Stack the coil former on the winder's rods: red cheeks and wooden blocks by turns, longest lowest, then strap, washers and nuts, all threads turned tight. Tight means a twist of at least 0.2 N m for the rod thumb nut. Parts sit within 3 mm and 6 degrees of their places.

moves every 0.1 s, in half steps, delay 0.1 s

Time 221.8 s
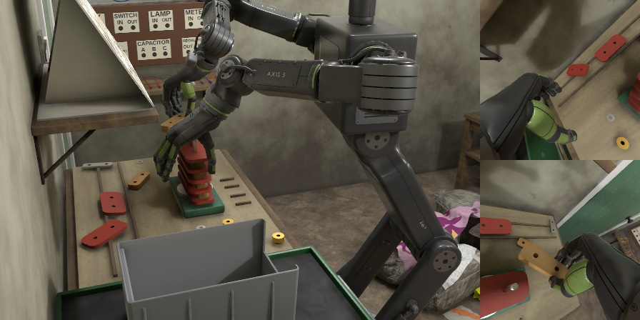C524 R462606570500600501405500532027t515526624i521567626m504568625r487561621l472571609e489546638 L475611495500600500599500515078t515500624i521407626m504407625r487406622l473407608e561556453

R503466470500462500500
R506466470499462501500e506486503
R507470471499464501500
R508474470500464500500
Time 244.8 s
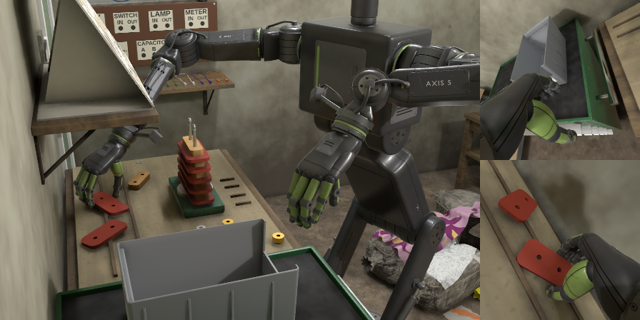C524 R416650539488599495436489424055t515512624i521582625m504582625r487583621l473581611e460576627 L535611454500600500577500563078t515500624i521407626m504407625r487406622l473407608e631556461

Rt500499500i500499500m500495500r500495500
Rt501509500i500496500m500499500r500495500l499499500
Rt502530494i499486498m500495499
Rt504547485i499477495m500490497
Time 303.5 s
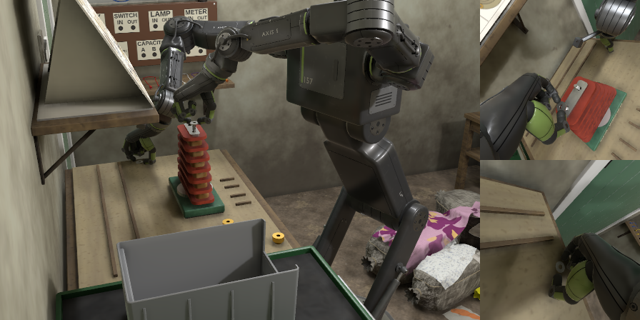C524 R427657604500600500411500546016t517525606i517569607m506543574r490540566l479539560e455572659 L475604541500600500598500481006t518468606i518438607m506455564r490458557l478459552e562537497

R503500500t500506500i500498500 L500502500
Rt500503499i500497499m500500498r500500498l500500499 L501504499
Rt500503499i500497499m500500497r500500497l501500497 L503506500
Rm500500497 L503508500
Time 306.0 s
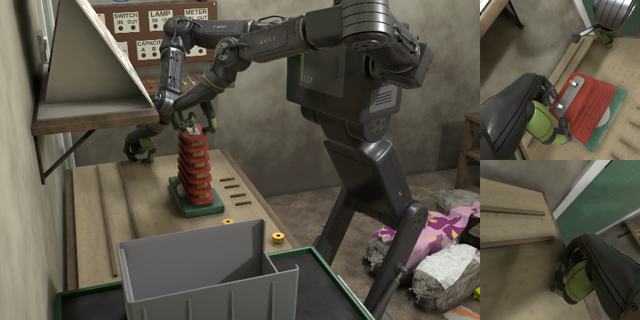C524 R427657604500600500411500546006t518532606i518563607m506544565r490542557l478541552e455572659 L474609540500600500598500481023t516480607i517427607m506457574r490460565l479462558e560539496

R503496500 L504496501
R504484498 L504482498l500500501
R508466494 L505468494500496503500
R518446484500496500500 L508468485500488503500l500499501
R528432472500494500500 L513482480500484500500
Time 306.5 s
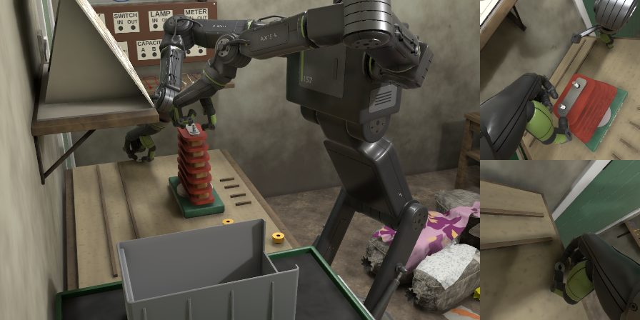C524 R428652603500600500411500546006t517532606i518563607m506544565r490542557l478541552e455569660 L474605540499600500599501483022t516479607i517427607m506457574r490460566l479462559e563537496

R539426457500494500500e497466476 L517502469500476500500
R550424445500492500500e496460459 L519516464500470500500
R554424441501490501500 L523528459500466500500
R555426439501490501500 L526536459500464500500e507494498
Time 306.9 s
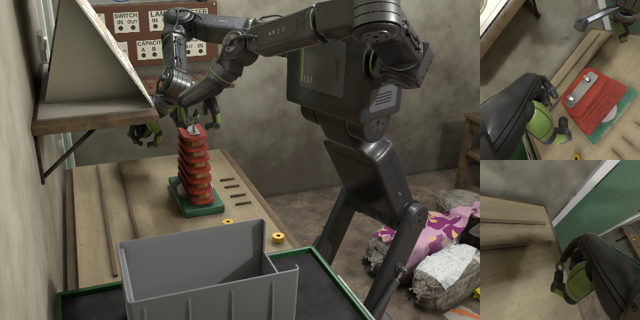C524 R436637593500600500409500540006t517532606i518563607m506544565r490542557l478541552e455562653 L477606533500600500600500502022t516479607i517427607m506457574r490460566l479461559e566534496

R555428439501490499500 L528542460500464500500e504500498
R556428438500490497500 L528544460500462500500
R558430436500490500500 L529548462499462499500
R558430436500488500500e511458437 L531550463499462499500
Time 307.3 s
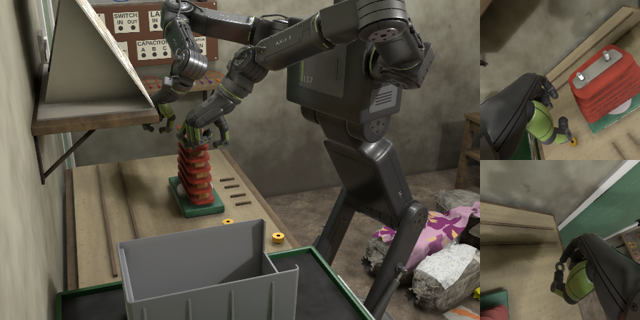C524 R448622580500600500406500533006t517532606i518563607m506544565r490542557l478541552e455554641 L483616524500600500596500530022t516479607i517427607m506457574r490460566l479461559e566536494

R558434436500488500500e522438434 L529552465500462500500
R558434436500490500500e529434435 L529554465500462500500e497552476
R558440439500490500500e536436436 L529556465500464500500
R554446441500490500500e535448443 L528558466500464500500
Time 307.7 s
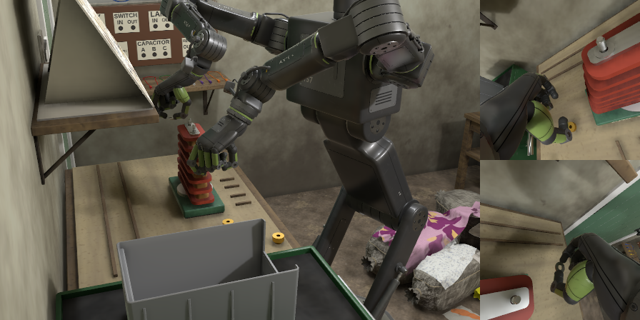C524 R458609568500600500404499526006t517532606i518563607m506544565r490542557l478541552e459544631 L488626517500600500585500552022t516479607i517427607m506457574r490460566l479461559e566542492

R546460450500492500500e527468452 L525558472500468500500e492558482
R536476463499494499500 L522556479499472499500e496564480
R523494478499496499500 L513546485499482499500
R512510489 L505534494500492500500
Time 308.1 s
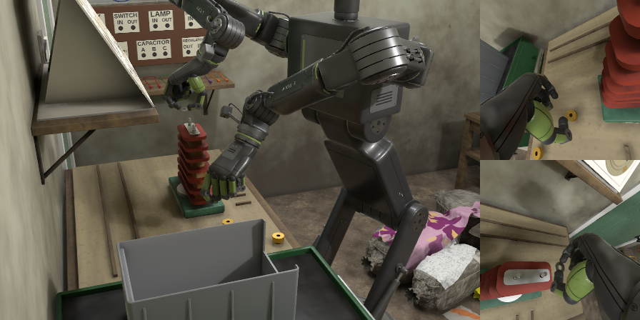C524 R469601556500600500402500520006t517532606i518563607m506544565r490542557l478541552e466536619 L493640510500600500569500572022t516479607i517427607m506457574r490460566l479461559e565556487

R506510497 L503518500500496500500
hold
hold
R502498504500498500500
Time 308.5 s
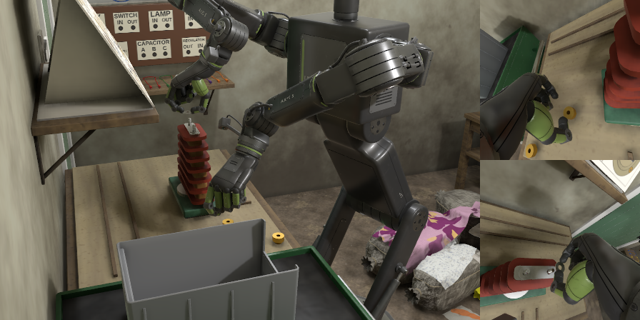C524 R470602555500600500402500520006t517532606i518563607m506544565r490542557l478541552e466537618 L494644509500600500567500574022t516479607i517427607m506457574r490460566l479461559e564558487

hold
hold
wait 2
R500500503
R499500504 L500496503
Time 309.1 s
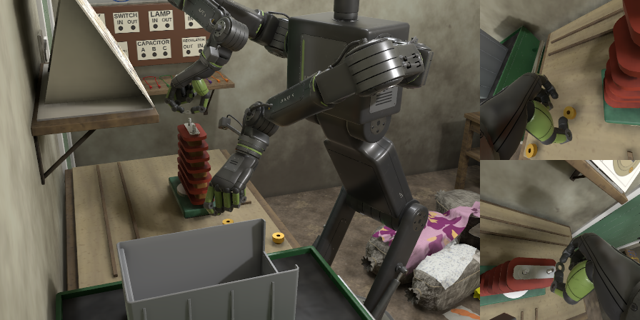C524 R470603555500600500402500519006t517532606i518563607m506544565r490542557l478541552e466537618 L494644509500600500567500574022t516479607i517427607m506457574r490460566l479461559e564557487

hold
hold
hold
Lt500500501i500499503m500500501
Lt501505508i500492511m499499512
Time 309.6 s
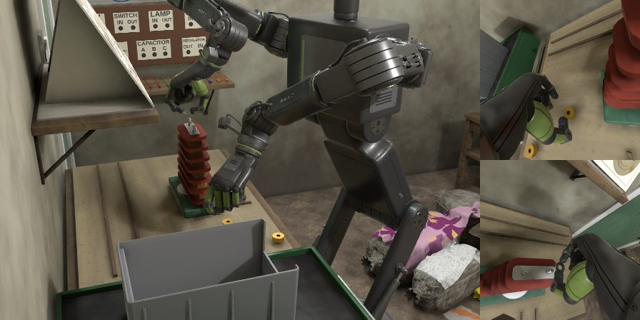C524 R469603555500600500402500519006t517532606i518563607m506544565r490542557l478541552e466537618 L493644509500600500567500574022t516479607i517427607m506457574r490460566l479461559e564557487

Lt503516516i501480517m499491532
Lt500526515i505473513m499462547
Lt499526508i505480505m501440537
Li503489500m501454518
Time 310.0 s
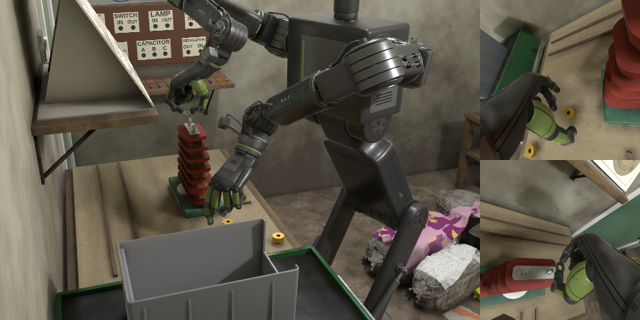C524 R469603555500600500402500519006t517532606i518563607m506544565r490542557l478541552e466537618 L493644509500600500567500574066t518500624i519401625m505436617r490460566l479461559e564557487

Lt498507499i503495499m501471502
Lt498503500m500489500
hold
Li501500500
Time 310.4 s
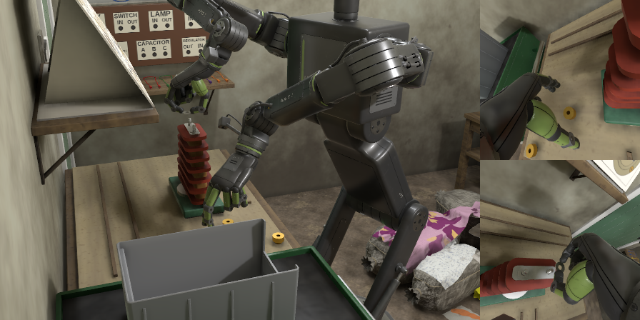C524 R469603555500600500402500519006t517532606i518563607m506544565r490542557l478541552e466537618 L493644509500600500567500574096t515512623i523394624m506394626r490460566l479461559e564557487

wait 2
R504500498 Lt500490502i500508502m500506500
R507500495 Lt500484501i500517501m500512499
R507502493 Lt500485501i500515501m500511500
R507506493500502500500 Lt500490500i500511500m500511500
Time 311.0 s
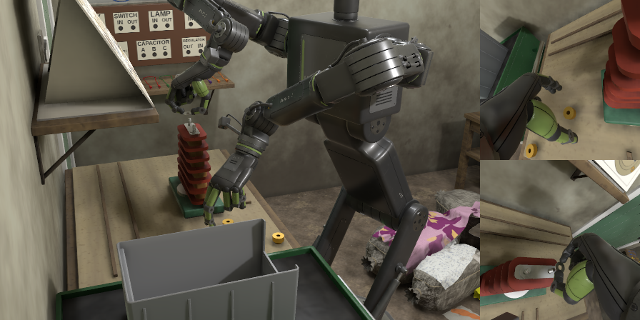C524 R470603554500600500402500519006t517532606i518563607m506544565r490542557l478541552e466537618 L493644509500600500567500574080t515500625i523407626m506402625r490460566l479461559e564557487

R506508497 Lt500488500i500512500m500512500
R504506498 Lt500487500i500512500m500512500
Lt500488500i500511500m500512500
Lt500491500i500505500m500512500
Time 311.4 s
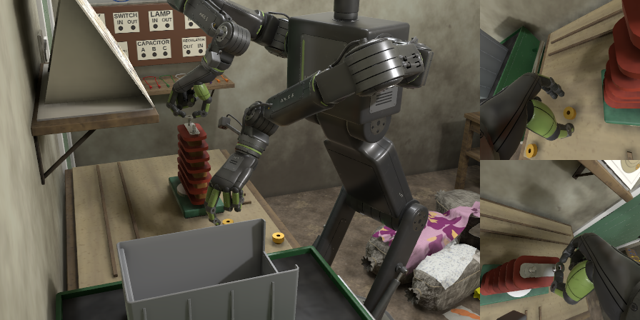C524 R471605553500600500402500520006t517532606i518563607m506544565r490542557l478541552e466538615 L493644509500600500567500574049t515484625i523423626m506418625r490460566l479461559e564557487

Lt500498500i500505500m500505500
Lt500498500m500505500
Lt500498499i500503499m500502499
Lt500498500i500501500m500503500
Lt500496500i500502500m500502500
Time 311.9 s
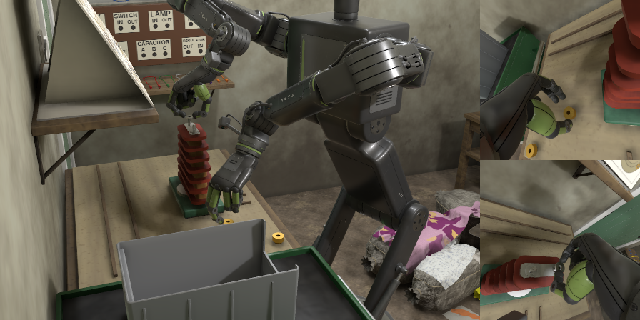C524 R471605553500600500402500520006t517532606i518563607m506544565r490542557l478541552e466538615 L493644509500600500567500574037t515479624i523428625m506426625r490460566l479461559e564557487

Lt500501500i500499500m501499500
L501500501t500501500m501500500
R500500503 L503512503
R500502506499498501500 L504524501
R502504504 L504528501
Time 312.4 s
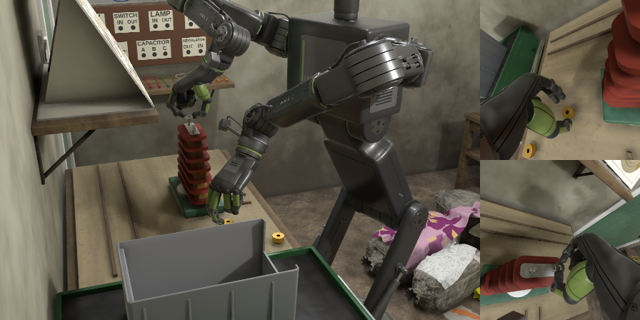C524 R471605553500600500402500519006t517532606i518563607m506544565r490542557l478541552e466538616 L494647509500600500567500574037t515479624i523427625m507427625r490460566l479461559e563559487

R501506501 L501524501
R501510501 L501514501
R500512503
R502512504
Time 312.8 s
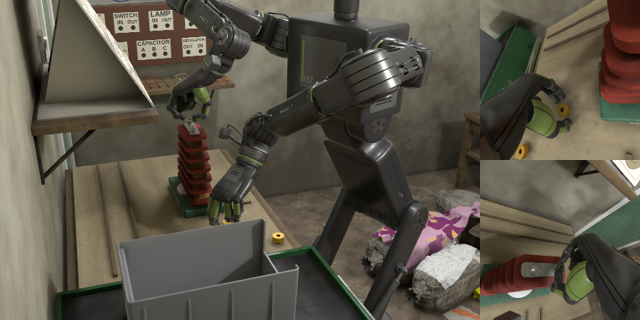C524 R471607553499600500402500519006t517532606i518563607m506544565r490542557l478541552e466540615 L494650509500600500567500574037t515479624i523427625m507427625r490460566l479461559e563562487

R501512501
R501510501
R501506501
hold
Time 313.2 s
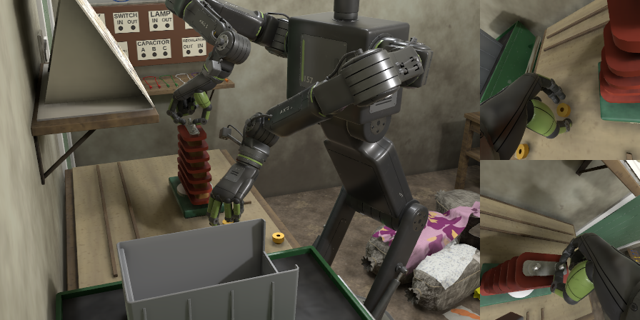C524 R471610553499600500402499519006t517532606i518563607m506544565r490542557l478541552e465541615 L494650509500600500567500574037t515479624i523427625m507427625r490460566l479461559e563562487

hold
hold
Lt500488500i500511500m500511500
hold
Lt500495500i500505500m500504500
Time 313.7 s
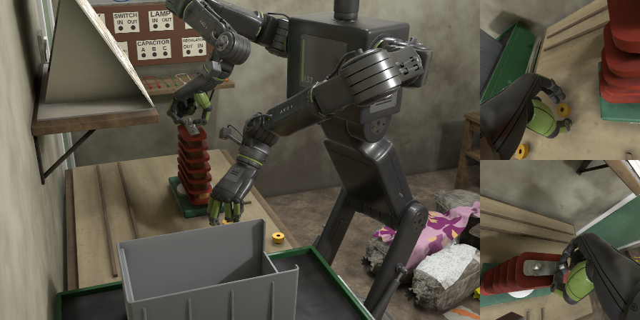C524 R471610553499600500402499519006t517532606i518563607m506544565r490542557l478541552e465541615 L494650509500600500567500574033t515477625i524429625m507429625r490460566l479461559e563562487

Lt501497499i500498500m499499499r500500499
Lt501489496i499501499m499502498r500500497l500500497
Lt502482493i499506497m499507496
Lt501484494i499508497r500500497l501500497
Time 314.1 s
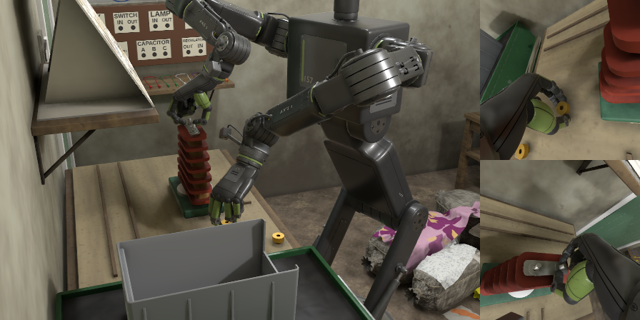C524 R471610553499600500402500519006t517532606i518563607m506544565r490542557l478541552e465541615 L494650509500600500567500574020t515469624i523433625m506434625r490460564l479461558e563562487

Lt501484495i499512497m500510497r500500497l501499498
Ll501499498
Rt501504499i500497500 Lr500500497l500500498
Ll500500498
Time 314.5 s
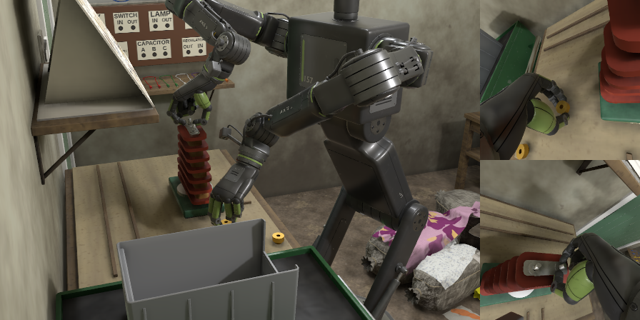C524 R471610553499600500402500519006t517532606i518563607m506544565r490542557l478541552e465541615 L494650509500600500567500574018t515468623i524434625m506436624r490460561l479460555e563562487

Lm500507497r500499497l500500498
hold
Rt500502499i500498499 Li498509497r500499498l500499498
Rt499500500i500500499
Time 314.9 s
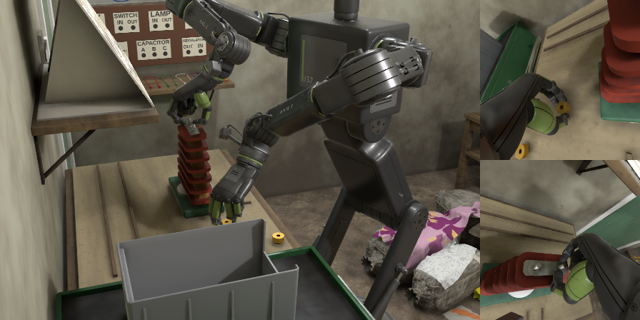C524 R471610553499600500402499519006t518532606i518563608m506544565r490542557l478541552e465541615 L494650509500600500567500574018t515469623i524435625m506437624r490459558l479460553e563562487

Rt500498500i500502500
Rt500495500i500505500 Lr499499499l500499499
Rt499488500i499510500m500499502r500500502l500500502
Rt499488500m500499505l501498503
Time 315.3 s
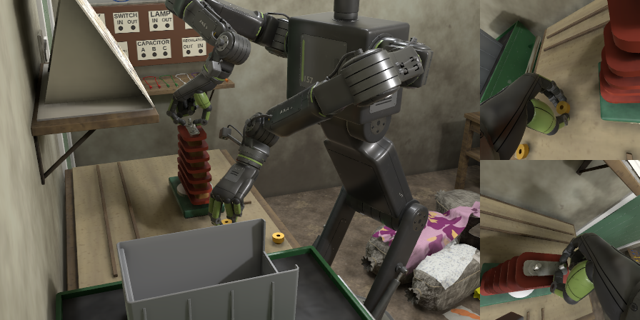C524 R471610553499600500402500519011t518529606i518566607m506544565r490542557l478541552e465541615 L494650509500600500567500574018t515469623i523435625m506437624r490458557l478458551e563562487

Rt499490500i499505500m500500506r500499506l500499503 Lr500498499
Rt499498500m500500506
Rt500501500m500500505r500500503l501498503
Rr500500502l501498503
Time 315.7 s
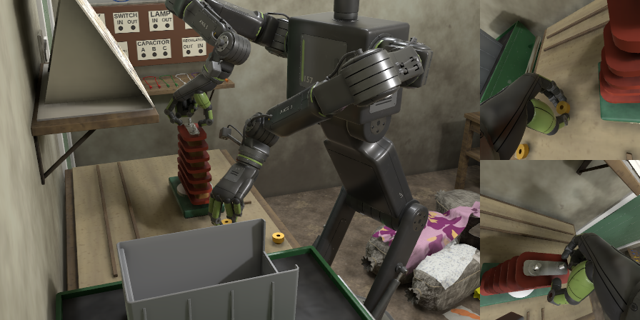C524 R471610553499600500402500519024t516519606i517573607m506544572r490541563l478540555e465541615 L494650509500600500567500574018t515469623i523435625m506437624r490457556l478458551e563562487

R500490503r500500502l501499503
R500472506500498500500
R499464510500494500500r500500501
R498470517500488500500r500499501l500501501
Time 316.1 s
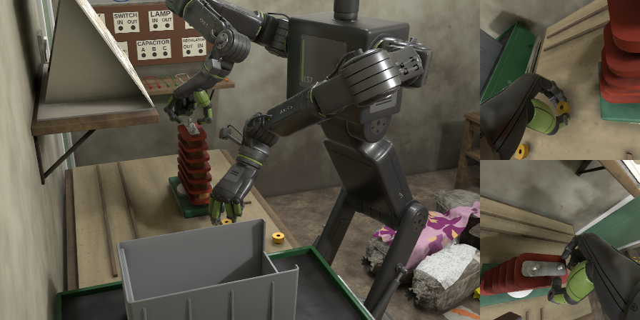C524 R470607554500600500402500518023t517520606i517573607m506544574r490541565l479539559e465539617 L494650509500600500567500574018t515469623i523435625m506437624r490457556l478458551e563562487

R491484525500484500500
R486494530500478500500e487494550
R481506536500472500500
R476518538500468500500
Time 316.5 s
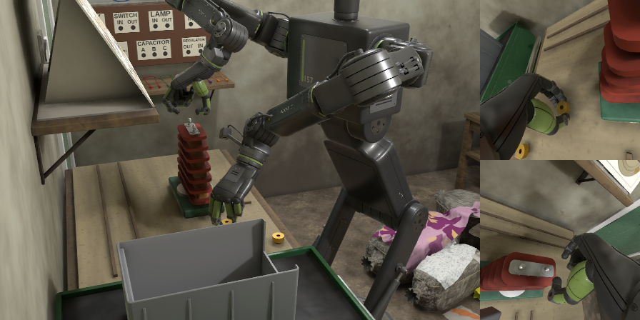C524 R468604559500600500400500504023t517520606i517573607m506544574r490540566l478539559e463538627 L494650509500600500567500574018t515469623i523435625m506437624r490457556l478458551e563562487

R472526537500466500500 L500490503
R468532536500466500500 L500474503e499480504
R466538534501466499500 L496452507499494501500e499464507
R466540531500466500500 L492432515500486500500
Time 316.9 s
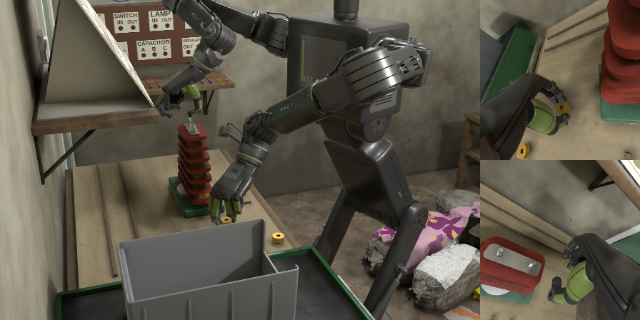C524 R462609565500600500402500482023t517520606i517573607m506544574r490540566l478539559e459542639 L494648509500600500567500574018t515469623i523435625m506437624r490457556l478458551e563560487

R466544529500466500500 L487418523500478500500
R465546527500466500500 L482406532500470500500
R462546525500466500500e499534558 L479404535499464499500e462450542
R466542523500470500500 L478408537499462499500e459448549
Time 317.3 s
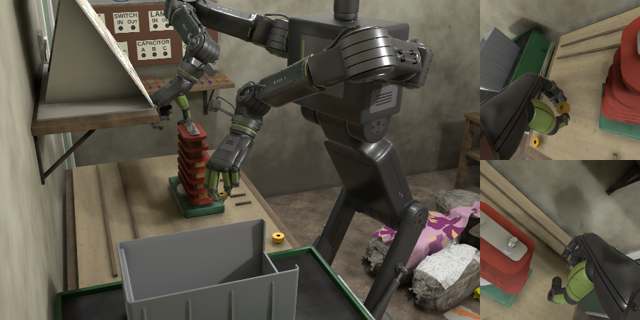C524 R455619572500600500410500457023t517520606i517573607m506544574r490540566l478539559e457551654 L491631514499600500555500584018t515469623i523435625m506437624r490457556l478458551e560551491

R473536518500474500500 L475410540500462500500
R481528512500480500500 L475416540500462500500
R488518508499488501500 L477420541500462500500
L477424544500462500500
